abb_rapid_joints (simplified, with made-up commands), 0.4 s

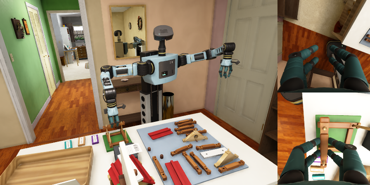R joints 89 125 -102 106 87 -78 -4, 212 -598 100, 0 0 -100, 97 -25 0, 13, tips 19 -13 130, 19 16 130, -19 15 131, -19 -14 130. L joints 102 60 -82 99 -81 107 -50, 465 294 302, 0 0 -100, 0 -100 0, 27, tips 19 22 131, 19 -22 131, -19 -22 131, -19 22 131. Torso joints 701. Base. Camera 1081 -997 674, -76 54 -36, 59 80 -5
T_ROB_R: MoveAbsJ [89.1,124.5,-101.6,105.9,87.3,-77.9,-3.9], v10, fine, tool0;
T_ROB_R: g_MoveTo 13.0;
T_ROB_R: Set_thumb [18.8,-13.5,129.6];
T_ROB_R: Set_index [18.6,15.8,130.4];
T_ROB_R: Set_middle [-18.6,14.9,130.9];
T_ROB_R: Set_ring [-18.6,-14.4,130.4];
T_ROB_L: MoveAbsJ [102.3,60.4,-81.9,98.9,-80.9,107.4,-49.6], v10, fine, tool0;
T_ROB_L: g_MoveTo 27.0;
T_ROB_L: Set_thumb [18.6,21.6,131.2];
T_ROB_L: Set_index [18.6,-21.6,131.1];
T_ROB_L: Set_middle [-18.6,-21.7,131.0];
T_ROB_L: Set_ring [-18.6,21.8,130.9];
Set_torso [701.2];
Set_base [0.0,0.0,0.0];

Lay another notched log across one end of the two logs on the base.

T_ROB_R: MoveAbsJ [90.2,121.7,-111.3,102.8,85.2,-69.4,-3.6], v150, fine, tool0;
T_ROB_R: g_MoveTo 0.0;
T_ROB_R: Set_thumb [18.8,13.5,113.6];
T_ROB_R: Set_index [18.6,-28.2,95.4];
T_ROB_R: Set_middle [-18.6,-30.1,95.0];
T_ROB_R: Set_ring [-18.6,28.3,96.8];
T_ROB_L: MoveAbsJ [102.2,60.6,-82.0,99.2,-81.0,107.2,-49.5], v10, fine, tool0;
T_ROB_L: g_MoveTo 26.8;
T_ROB_L: Set_thumb [18.6,21.8,131.3];
T_ROB_L: Set_index [18.6,-21.6,130.6];
T_ROB_L: Set_middle [-18.6,-22.1,130.6];
T_ROB_L: Set_ring [-18.6,22.2,130.6];
Set_torso [702.8];
Set_base [-0.1,0.1,0.0];
